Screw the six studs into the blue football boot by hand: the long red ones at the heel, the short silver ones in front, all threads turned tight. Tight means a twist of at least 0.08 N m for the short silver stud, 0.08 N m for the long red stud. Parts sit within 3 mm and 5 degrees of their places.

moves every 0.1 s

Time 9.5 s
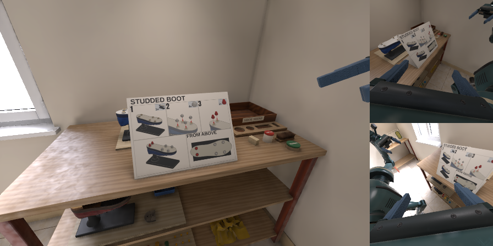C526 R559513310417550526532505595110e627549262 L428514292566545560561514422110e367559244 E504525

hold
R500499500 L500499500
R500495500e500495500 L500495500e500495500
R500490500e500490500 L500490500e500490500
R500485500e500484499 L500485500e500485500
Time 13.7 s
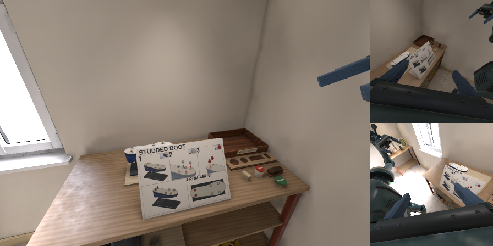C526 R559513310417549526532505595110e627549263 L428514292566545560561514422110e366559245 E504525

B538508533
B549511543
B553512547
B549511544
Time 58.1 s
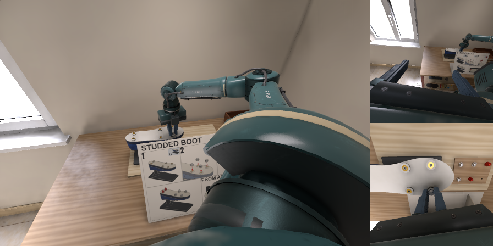C539 R486618378500600500595500531015e554546351 L406509203484545588598514510110e414554125 E446538

R500500500500556500500
R500500500499556500500
R500500500499557500500
R500500500499557500500e501497500
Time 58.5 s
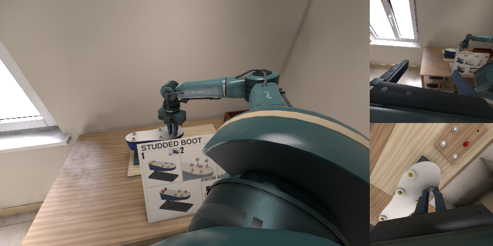C539 R486618378500600500587500450015e555547351 L406509203484545588598514510110e414554125 E446538

R500500500499556500500
R500500500499547500500
R500500500500526500500
hold
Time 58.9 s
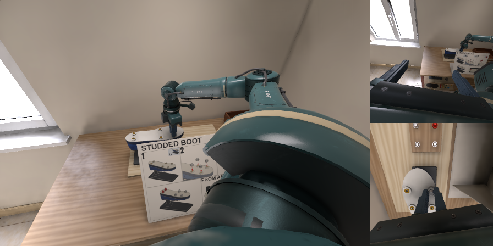C539 R486618378500600500540500408015e555546351 L406509203484545588598514510110e414554125 E446538

hold
R500500500500500500510
R500500500500500500509
hold
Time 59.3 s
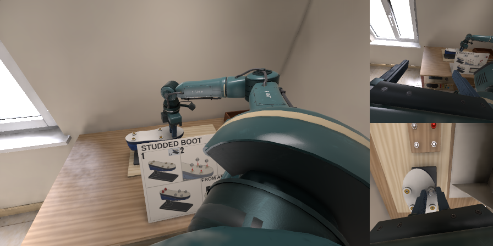C539 R486618378500600500539500408025e555546351 L406509203484545588598514510110e414554125 E446538

hold
R500500500500498500500
R500500500500482500500
R500500500500461500500
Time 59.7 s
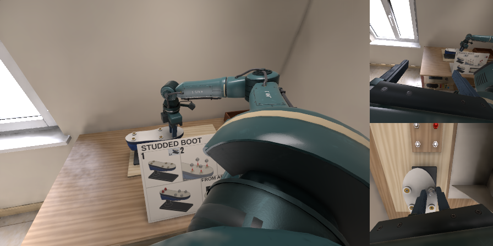C539 R486618378500600500548500412024e555546351 L406509203484545588598514510110e414554125 E446538

R500500500500449500500
R500500500501446500500
R500500500501445500500
R500500500501446500500e501498500
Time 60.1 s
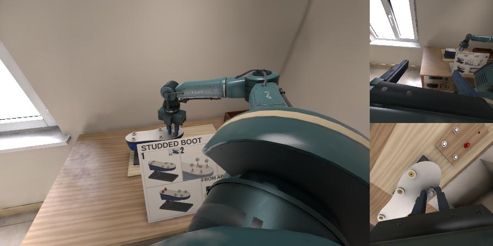C539 R486618378500600500593500462024e555547351 L406509203484545588598514510110e414554125 E446538

R500500500500446500500
R500500500500445500500
R500500500501446500500
R500500500501446500500
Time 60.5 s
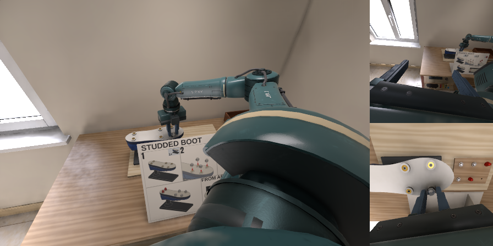C539 R486618378500600500587500550024e554546351 L406509203484545588598514510110e414554125 E446538

R500500500500446500500
R500500500500446500500e501497500
R500500500500446500500
R500500500500446500500
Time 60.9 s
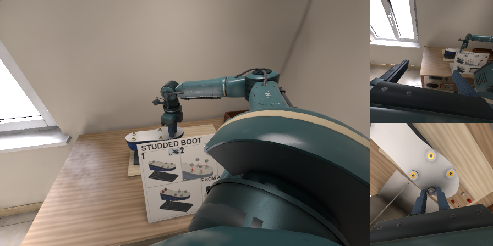C539 R486618378500600500525500597024e554546351 L406509203484545588598514510110e414554125 E446538

R500500500500446500500
R500500500501447500500
R500500500501446500500
R500500500500445500500
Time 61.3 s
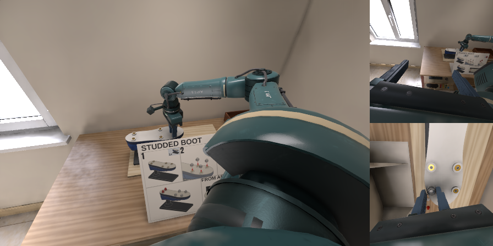C539 R486618378500600501448500585024e555546351 L406509203484545588598514510110e414554125 E446538

R500500500500445500500
R500500500500446500500e499496501
R500500500500446500500
R500499500500445500500
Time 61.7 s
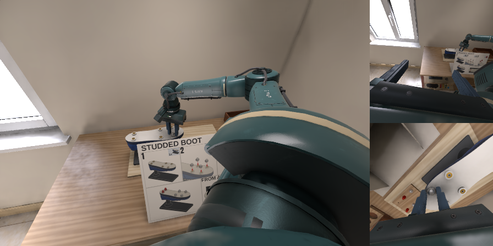C539 R486618378500600500402500521024e554545351 L406509203484545588598514510110e414554125 E446538

R501501500500445500500
R500500500500446500500
R500500500501446500500
R500500500501448500500
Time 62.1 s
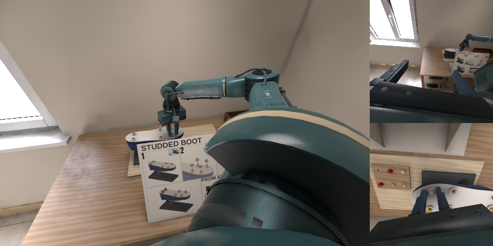C539 R486618378500600500412500452024e554546351 L406509203484545588598514510110e414554125 E446538

R500500500500464500500
R500500500500486500500
R500500500500497500500
hold
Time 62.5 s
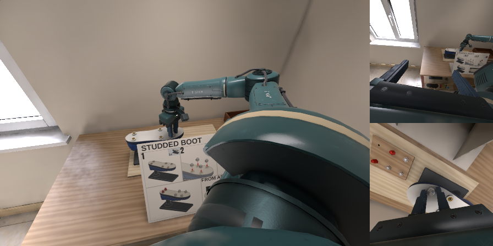C539 R487618378500600500440500420024e555546351 L406509203484545588598514510110e415554125 E446538

hold
R500500500500501500484
hold
R500500500500500500500
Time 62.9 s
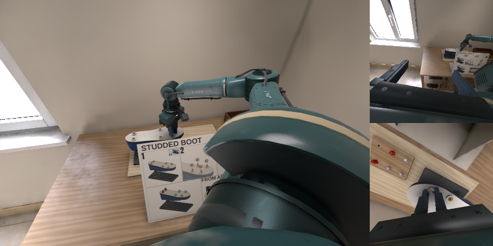C539 R487618378500600500439500420016e555546351 L406509203484545588598514510110e415554125 E446538

hold
R500500500500501500500
R500500500500517500500
R500500500500538500500
